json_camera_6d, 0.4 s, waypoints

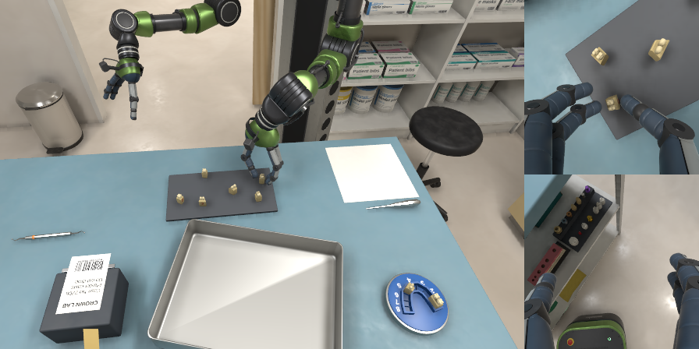R -449 -223 1065, -36 84 41, -71 -53 46, 126, tips 0 -75 146, 12 74 147, -12 74 147. L -3 0 882, -2 88 47, -86 -26 43, 26, tips 0 19 145, 12 -30 146, -12 -18 147. Base. Camera 703, 3 -66 -75
{"right": {"position": [-0.449, -0.223, 1.065], "rotation": [-0.601, 0.124, -0.790, -0.713, -0.530, 0.459], "gripper": 0.126, "thumb": [0.000, -0.075, 0.146], "index": [0.012, 0.074, 0.147], "middle": [-0.012, 0.074, 0.147]}, "left": {"position": [-0.003, 0.000, 0.882], "rotation": [-0.502, 0.400, -0.767, -0.865, -0.255, 0.433], "gripper": 0.026, "thumb": [0.000, 0.019, 0.145], "index": [0.012, -0.030, 0.146], "middle": [-0.012, -0.018, 0.147]}, "base": [0.000, 0.000, 0.000]}

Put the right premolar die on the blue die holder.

{"right": {"position": [-0.449, -0.223, 1.065], "rotation": [-0.601, 0.124, -0.790, -0.713, -0.529, 0.459], "gripper": 0.126, "thumb": [0.000, -0.075, 0.146], "index": [0.012, 0.074, 0.147], "middle": [-0.012, 0.074, 0.147]}, "left": {"position": [-0.003, 0.004, 0.887], "rotation": [-0.502, 0.399, -0.768, -0.865, -0.255, 0.432], "gripper": 0.027, "thumb": [0.000, 0.020, 0.146], "index": [0.012, -0.030, 0.146], "middle": [-0.012, -0.019, 0.147]}, "base": [0.000, 0.000, 0.000]}
